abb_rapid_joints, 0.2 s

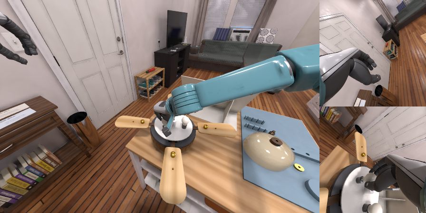R joints 126 21 -116 115 60 -54 63, 503 -23 197, 21 -18 -96, 74 67 4, 28, tips 15 25 124, 21 67 125, 4 68 125. L joints 141 75 -89 109 80 -79 36, 507 388 466, 34 1 -94, -94 -5 -34, 26, tips 15 -26 124, 21 -68 125, 5 -68 125. Torso joints 258. Base. Head 0 39. Camera 174 0 544, 78 0 -63, 0 -100 0
T_ROB_R: MoveAbsJ [125.6,20.6,-116.4,115.4,59.7,-54.2,63.4], vmax, fine, tool0;
T_ROB_R: g_MoveTo 27.5;
T_ROB_R: Set_thumb [15.0,24.9,124.4];
T_ROB_R: Set_index [20.9,66.9,125.1];
T_ROB_R: Set_middle [3.7,67.9,124.9];
T_ROB_L: MoveAbsJ [141.5,75.3,-89.5,108.6,79.8,-79.1,36.5], vmax, fine, tool0;
T_ROB_L: g_MoveTo 26.4;
T_ROB_L: Set_thumb [15.1,-26.3,124.2];
T_ROB_L: Set_index [21.4,-67.6,125.0];
T_ROB_L: Set_middle [4.6,-67.9,125.3];
Set_torso [258.3];
Set_base [0.0,0.0,0.0];
Set_head [0.0,39.0];

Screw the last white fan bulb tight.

T_ROB_R: MoveAbsJ [125.5,20.4,-116.5,115.6,59.1,-54.5,63.7], vmax, fine, tool0;
T_ROB_R: g_MoveTo 12.8;
T_ROB_R: Set_thumb [16.1,39.1,121.3];
T_ROB_R: Set_index [20.4,57.6,122.6];
T_ROB_R: Set_middle [4.0,62.7,123.4];
T_ROB_L: g_MoveTo 26.2;
T_ROB_L: Set_thumb [14.9,-26.1,124.2];
T_ROB_L: Set_index [21.4,-68.2,125.0];
T_ROB_L: Set_middle [4.5,-67.4,125.2];
Set_head [-0.1,39.1];
